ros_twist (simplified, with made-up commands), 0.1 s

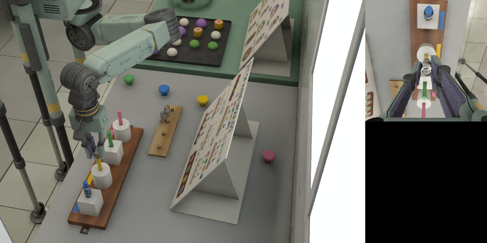R 420 -474 162, 0 0 -100, -100 -4 0, 17. Base. Camera 857 -1255 1081, -17 70 -69, 98 21 -2

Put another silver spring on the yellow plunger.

twist: {linear: {x: 0.001, y: 0.001, z: -0.098}, angular: {x: 0.00, y: 0.00, z: 0.00}}
gripper: {position: 0.014}
cmd_vel: {linear: {x: 0.000, y: 0.000}, angular: {z: 0.00}}
